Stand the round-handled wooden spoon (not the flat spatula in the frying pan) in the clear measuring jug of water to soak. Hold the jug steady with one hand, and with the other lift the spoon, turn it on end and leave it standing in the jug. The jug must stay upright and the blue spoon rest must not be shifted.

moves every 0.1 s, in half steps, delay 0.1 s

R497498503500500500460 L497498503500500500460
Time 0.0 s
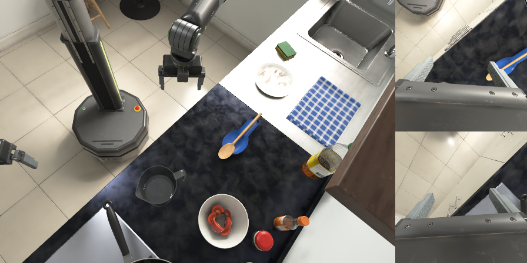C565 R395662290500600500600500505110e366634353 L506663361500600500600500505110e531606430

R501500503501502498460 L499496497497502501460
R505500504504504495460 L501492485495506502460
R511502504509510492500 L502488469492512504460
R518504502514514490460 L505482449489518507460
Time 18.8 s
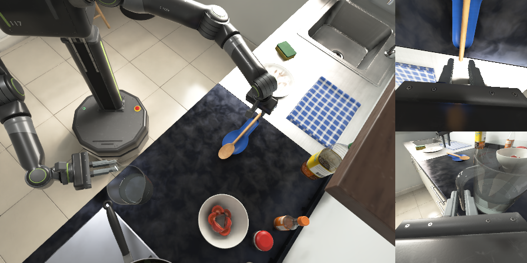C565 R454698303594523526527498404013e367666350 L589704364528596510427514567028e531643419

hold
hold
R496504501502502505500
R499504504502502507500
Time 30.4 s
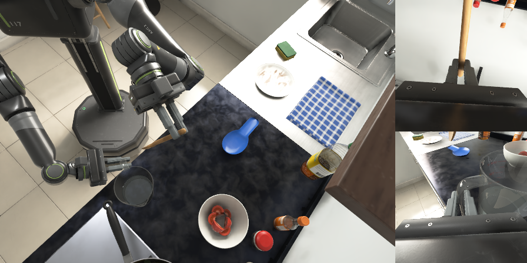C565 R465698305590534528530499404012e376653347 L501615294549528418582515555011e506658369

L415466446492526474500
L414474443492526474500
L416480444489526475500
L422486450489524477500
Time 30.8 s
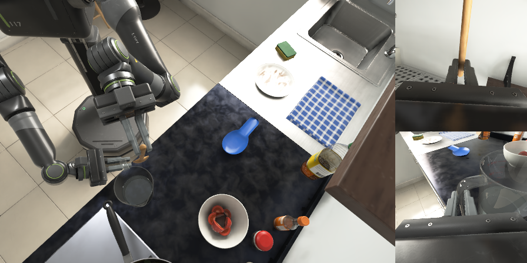C565 R465698305590534528530499404012e376653347 L483609281536514408593501537011e486665357

L431490460492520480500
L450494472494514487500
L468498483496508492500
L484500492498504495500
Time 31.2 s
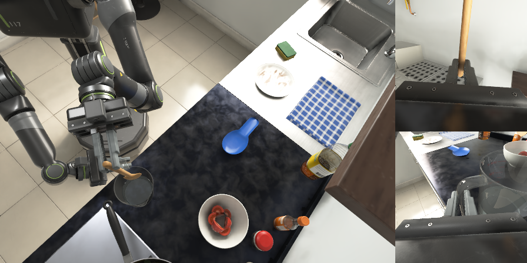C565 R465698305590534528530499404012e376653347 L472608274527506404596492526011e476669355

hold
hold
hold
hold
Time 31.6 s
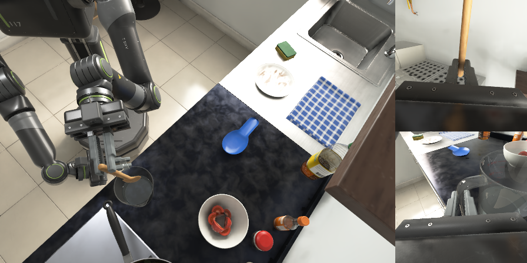C565 R465698305590534528530499404012e376653347 L471609274526505404596492526011e475670355

hold
L499498502
hold
hold
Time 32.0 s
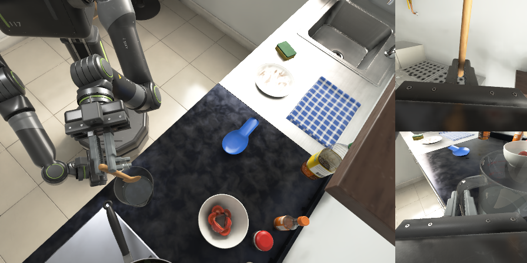C565 R465698305590534528530499404012e376653347 L472609273526505404596492526011e476670355

L497498501
hold
L497500501
L496510499502500501500
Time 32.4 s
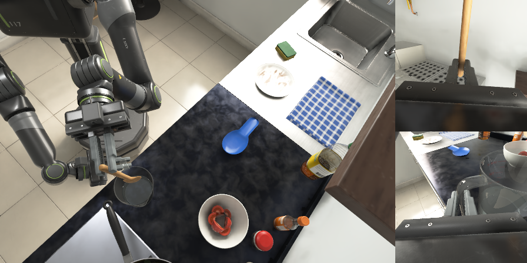C565 R465698305590534528530499404012e376653347 L472609273526505404596492526011e476670355

L494528494504500499500
L493552485510500497500
L491572478514500496500
L489590471520500496500
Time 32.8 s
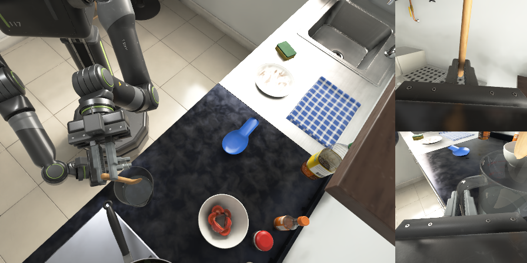C565 R465698305590534528530499404012e376653347 L471620270527512404596489525011e472675358

L488600468523500495500
L488602468523500493500
L487598470523500493500
L488586473521502494500
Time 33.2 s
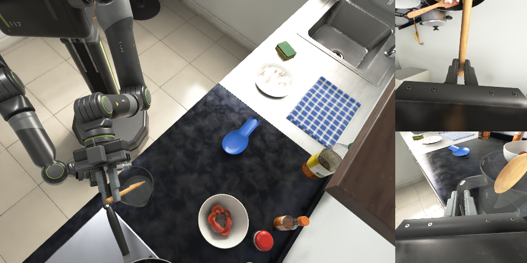C565 R465698305590534528530499404012e376653347 L469642262527527408595480522011e464681361

L491574478518500496500
L493558485514500496500
L493542489510500497500
L494526494507500498500
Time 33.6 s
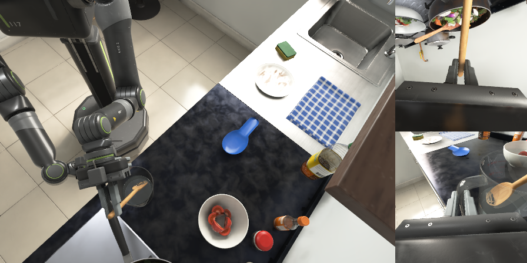C565 R465698305590534528530499404012e376653347 L467657257528537411595474520011e460683362

L495514496505500498519
L496506499
hold
hold
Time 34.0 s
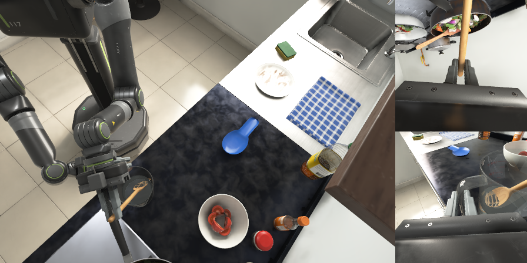C565 R465698305590534527530499404012e376653347 L467659257529538412594473519026e459683362

hold
hold
hold
hold
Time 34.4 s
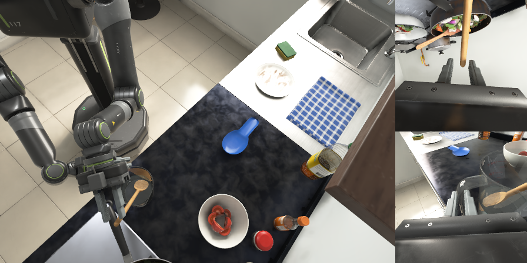C565 R465698305590534527530499404012e376653347 L467659257529538412594473519030e459683362

L496494511500500500510
R493496508502502501517 L492490523500500500506
L493490538501498503500
L498490550504494508500
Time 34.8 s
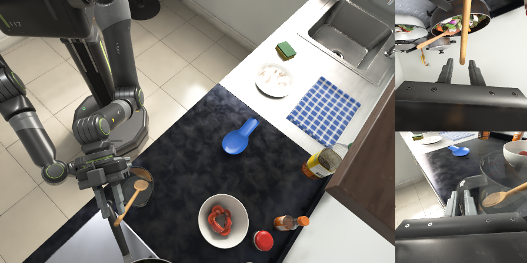C565 R465698305590534527529500404012e375655348 L466657261529539412595474520030e459685364

Re503482491 L506498563506488513500
R494494506 L515508573509484516500
R496492507 L525522576512480521500
L534532573512476525500
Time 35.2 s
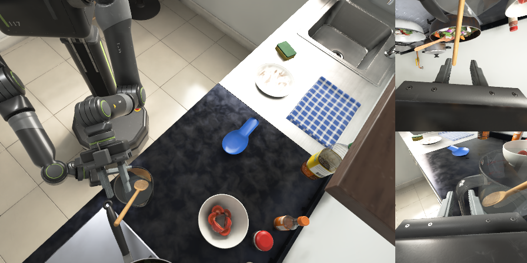C565 R465698305590534527529500404029e376653348 L471660278533550420594486531036e462688368

Re497506501 L537542570514474528500
R494494506 L537546565512474527500
L532544560512476525500
R491494508 L527540551512478525500
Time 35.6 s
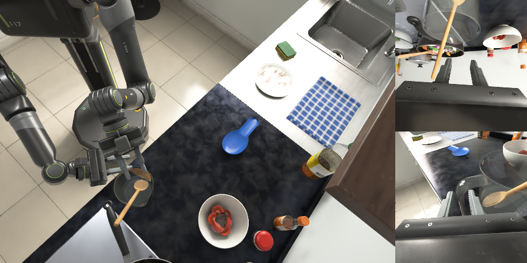C565 R465697305590534527529500404029e376654348 L478669290536562430589500546036e471690375

R484492505 L520532541510482520500
R472486501500500500538 L513522530507486515500
R453480495 L506512519503490510500
R440476490501500498540 L501504511
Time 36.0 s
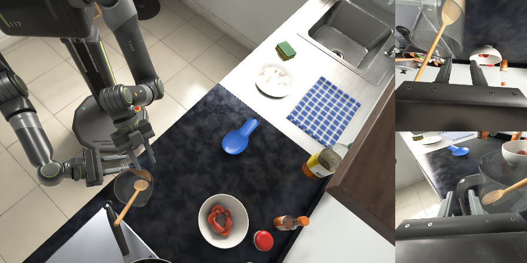C565 R458695304590535527529500404029e372663351 L482675297535570438583508556036e477690378

R434474488501500498540 L498500506502498501500
R437474487498500499536 L497498501502500501500
R453480490
R470486496500498500500
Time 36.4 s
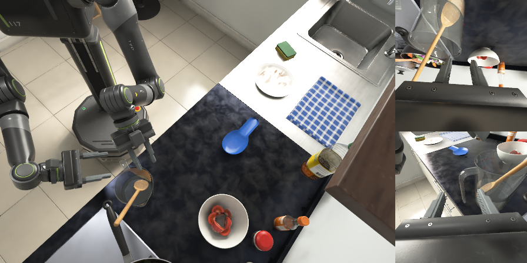C565 R447691301590535526528499404070e365670352 L482675297535571439583508556036e477689378

R485492501
L499498504
R497496503
hold
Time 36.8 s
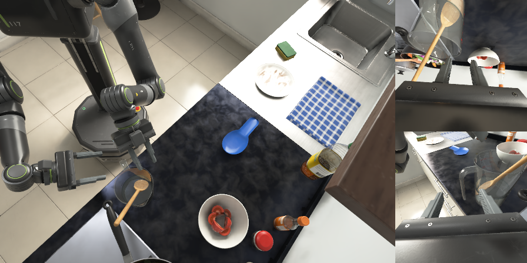C565 R446690300590535527529500404070e364670352 L482675297535571438583508556036e477689378

hold
hold
R497498501
hold
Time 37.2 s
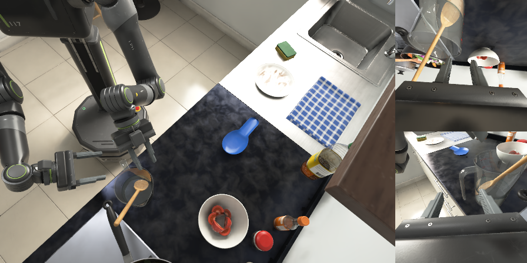C565 R446690300590535527529500404070e364670352 L482675297535571438583508556036e477689378

hold
R497498503
hold
hold
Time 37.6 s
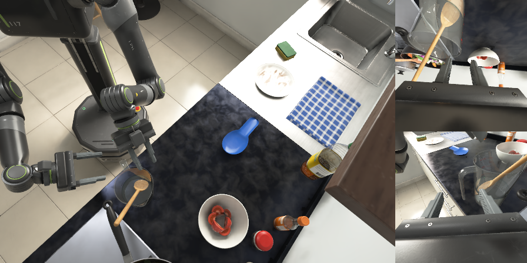C565 R445690300590535527529500404070e364670351 L482675297535571438583508556036e477689378

L501506498
L502516494
L506526489
L508534484
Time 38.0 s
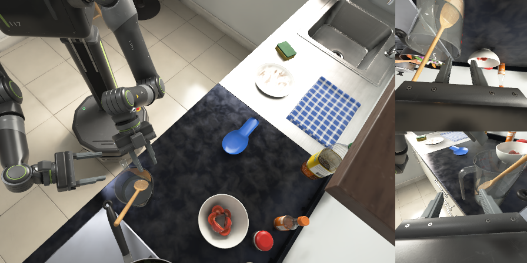C565 R445690300590535527529500404070e364670351 L483679295535571439583508556036e477691380

L512540479
L512544477
L512540479
L508530482498500499500
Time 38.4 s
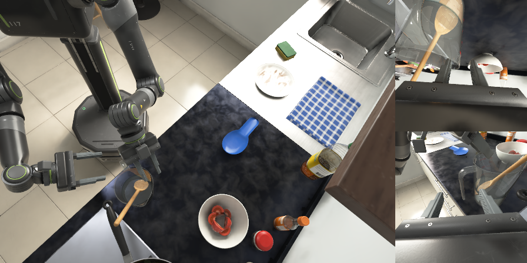C565 R446690300590535527529500404070e364670351 L486689289535571439583508556036e476692382

L506520489
L502512494
L501504498
hold
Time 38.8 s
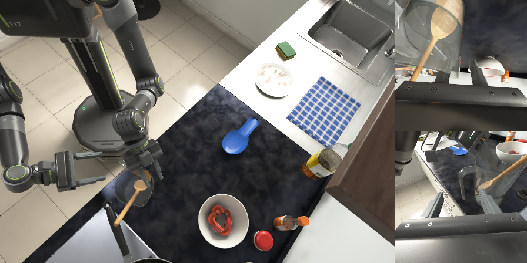C565 R445690300590535527529500404070e364670351 L487692287535570438583508556036e476693383

hold
L497498503500500500464
hold
hold
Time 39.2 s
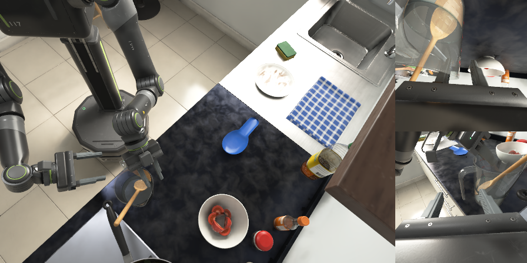C565 R445690300590535527529500404070e364670351 L487692288535570438583508556036e476693383

L497496501
hold
hold
hold
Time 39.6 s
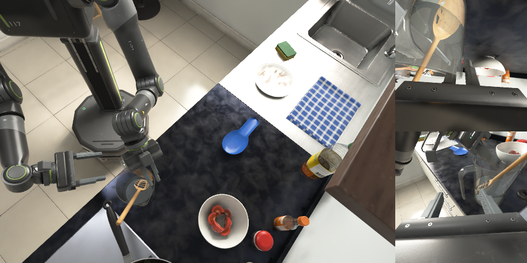C565 R445690300590535527529500404070e364670351 L487692287535570438583508556010e476692383

hold
hold
hold
L499492504
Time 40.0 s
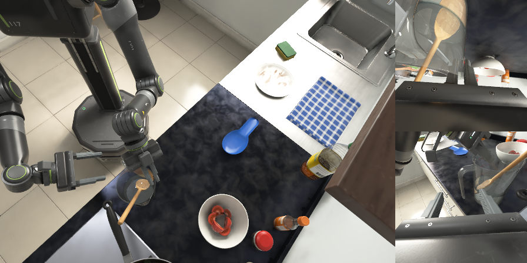C565 R445690300590535527529500404070e364670351 L487692287535570438583508556010e476692383

L499486502500502500500
L502476501498506499500
L506468502497512501500
L509468503497520501500
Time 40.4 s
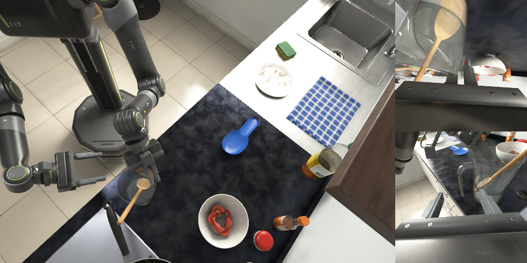C565 R446690300590535527529500404070e364670351 L488689287532571437585507552010e480691382

L512470502497528501500
L515476501497532501500
L516482497498536499500
L513486494498536499500
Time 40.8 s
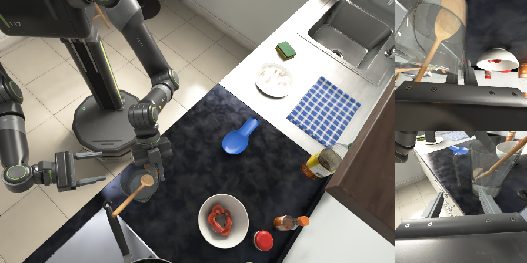C565 R446690300590535527529500404070e364670352 L492685287516571431595507530010e494684386

L509486492497536501500
L507484492499538502500
L506486489500538500500
L505486487497536501500
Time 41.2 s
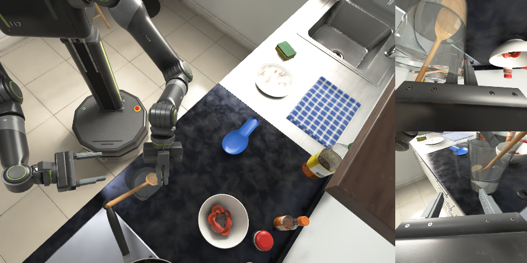C565 R446690300590535527529500404070e364670351 L494683283494571430600507498010e504677388

L502488488499536502500
L500488487500536500500
L497490484499536502500
L497494484499536502500
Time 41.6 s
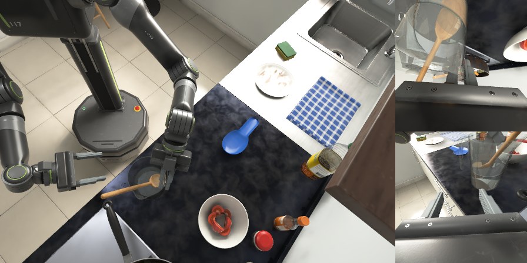C565 R446690300590535527529500404070e364670351 L495682279474571434595507470010e507671385

L496494486499536502500
L496496486499536502500
L494498485499536502500
L494502487499534502500
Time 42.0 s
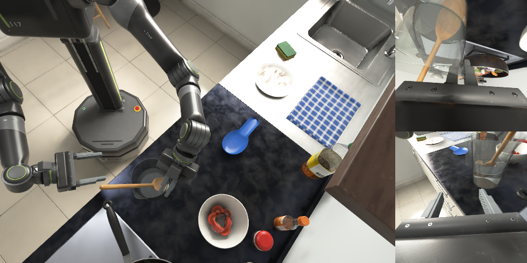C565 R446690300590535527529500404070e364670352 L495683276458570443585507447010e506666377

L496504488502534501500
L497506490502536501500
L494508492501534503500
L496512494499528502500
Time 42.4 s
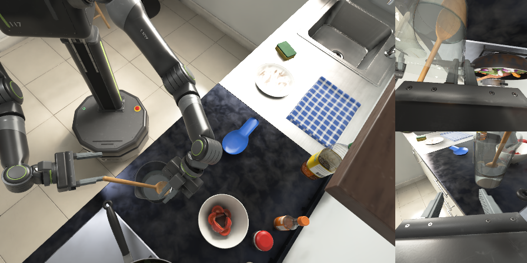C565 R446690300590535527529500404070e364670352 L494686272443570458565508425010e502660366

L497514497500524500500
L496518501502516501500
L494516504502508501500
L497512508
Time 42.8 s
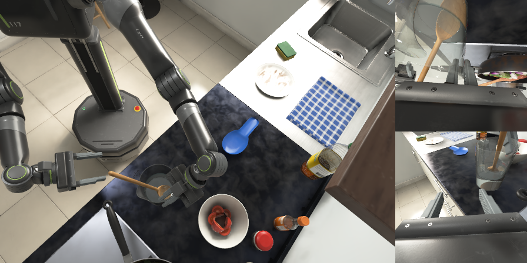C565 R445690300590535527529500404070e364670352 L494691271439570464557507418010e498655360

L498506506501502498518
L496502505
L496498507502500501500
hold
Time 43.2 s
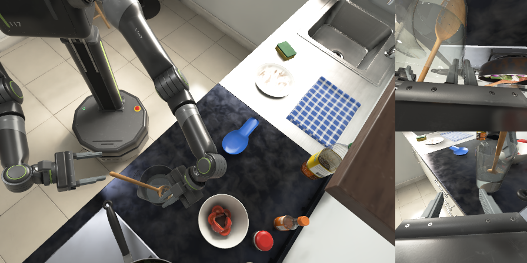C565 R445690300590535527529500404070e364670352 L494692271439571464556507418010e498655359

hold
hold
hold
hold
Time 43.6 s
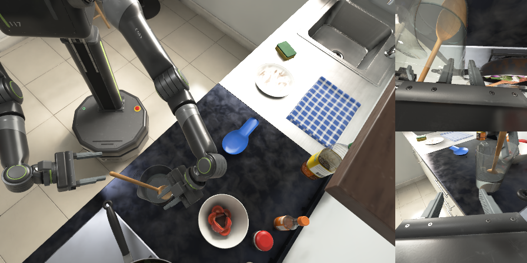C565 R446690300590535527529500404070e364670352 L494692272439571465556507418028e498655359

hold
hold
hold
hold
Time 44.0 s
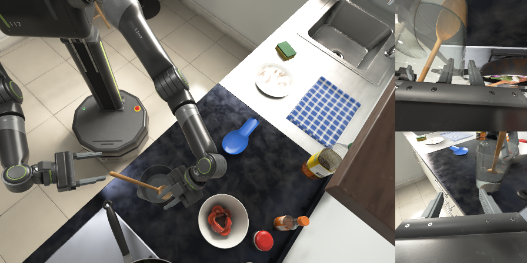C565 R445690300590535527529500404070e364670352 L494692271439571465556507418028e498655359

hold
L499486508500500500508
L506476513500500500517
L517460518
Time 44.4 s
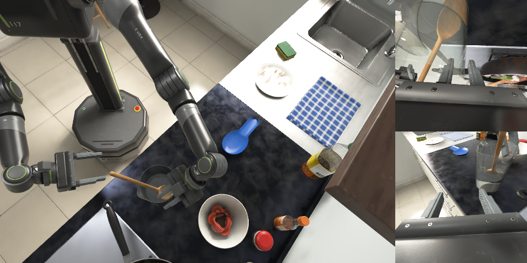C565 R445690300590535527529500404070e364670352 L496689273439571465556508418033e499654360

L526444522500500500540
L532428524500500500529
L535418527
L533420526
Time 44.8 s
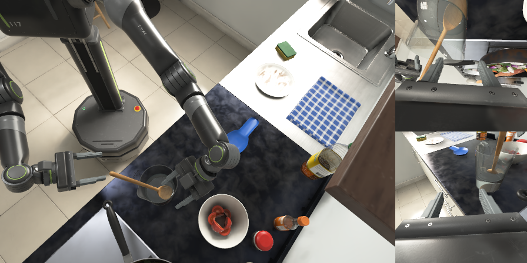C565 R446690300590535527529500404070e364670352 L503675277439571465556508418069e505649362

L526430524
L516448516
L509466511
L504482508
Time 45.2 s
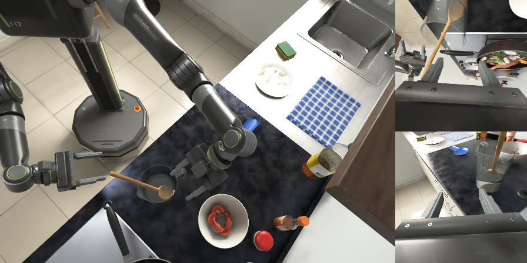C565 R445690300590535527529500404070e364670352 L507664280439571465556508418069e508643363

hold
hold
hold
hold
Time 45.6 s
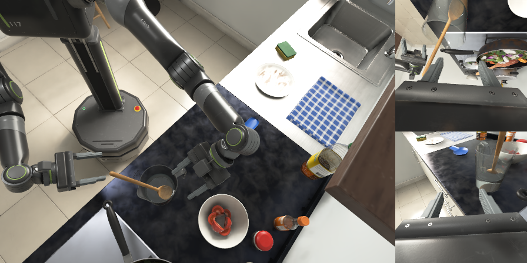C565 R445690300590535527529500404070e364670351 L508663280439571465556508418069e508642363

hold
hold
hold
hold
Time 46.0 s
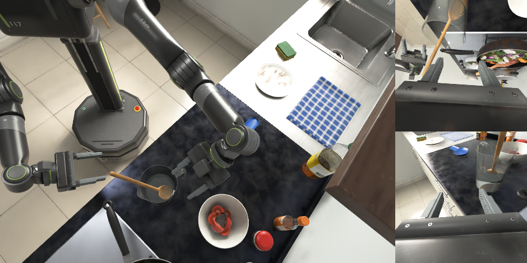C565 R445690300590535527529500404070e364670352 L508663280439571465556508418069e508642363

hold
hold
hold
hold
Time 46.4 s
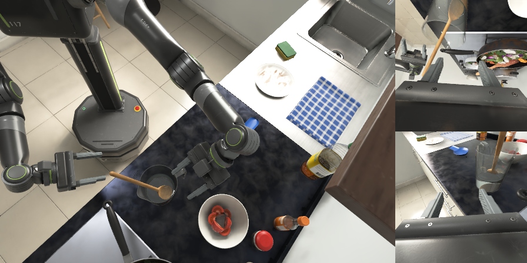C565 R446690300590535527529500404070e364670352 L508663280439571465556508418069e508642363

hold
hold
hold
